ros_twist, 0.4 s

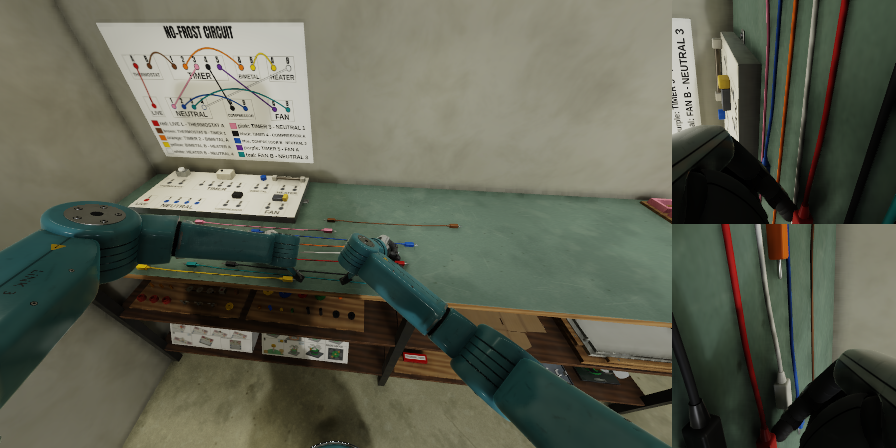R 572 -131 14, 3 -71 -71, 100 4 0, 9, tips 15 30 125, 15 65 126, 6 43 74. L 559 282 15, -2 71 -71, -100 -3 0, 4, tips 16 -33 124, 16 -61 124, 7 -44 73. Base. Camera 147 8 524, 74 7 -66, 10 -100 0

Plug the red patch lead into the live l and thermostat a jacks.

right_twist: {linear: {x: 0.001, y: 0.001, z: -0.011}, angular: {x: 0.00, y: 0.00, z: 0.00}}
right_gripper: {position: 0.007}
right_thumb: {thumb_x: 0.000, thumb_y: 0.008, thumb_z: -0.001}
right_index: {index_x: -0.001, index_y: -0.008, index_z: 0.000}
right_middle: {middle_x: 0.000, middle_y: 0.000, middle_z: 0.000}
left_twist: {linear: {x: -0.002, y: 0.001, z: -0.011}, angular: {x: 0.00, y: 0.00, z: 0.00}}
left_gripper: {position: 0.007}
left_thumb: {thumb_x: 0.000, thumb_y: 0.000, thumb_z: 0.002}
left_index: {index_x: -0.001, index_y: -0.005, index_z: 0.003}
left_middle: {middle_x: -0.002, middle_y: -0.001, middle_z: 0.004}
cmd_vel: {linear: {x: 0.000, y: 0.000}, angular: {z: 0.000}}
